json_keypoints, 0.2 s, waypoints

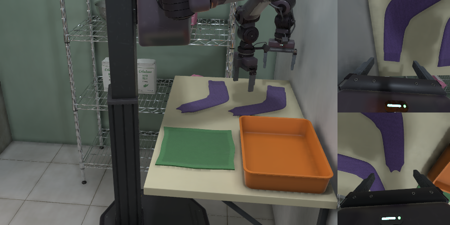R 380 59 910, 0 0 -100, 26 -97 0, 110. L 593 240 910, 0 0 -100, -95 32 0, 110. Base. Camera -71 -1389 1531, 9 89 -45, 100 -10 0
{"right": {"points": [380.0, 59.6, 1029.8, 362.9, 122.3, 909.8, 396.1, -3.4, 909.9]}, "left": {"points": [593.5, 240.3, 1030.0, 531.8, 261.2, 910.1, 654.8, 219.1, 910.0]}, "base": [0.0, 0.0, 0.000]}

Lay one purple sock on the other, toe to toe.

{"right": {"points": [381.4, 57.9, 1007.2, 369.9, 101.8, 887.3, 392.6, 14.7, 887.0]}, "left": {"points": [594.8, 240.7, 1008.0, 552.1, 254.8, 887.9, 637.1, 225.1, 888.0]}, "base": [-0.2, 0.0, 0.000]}
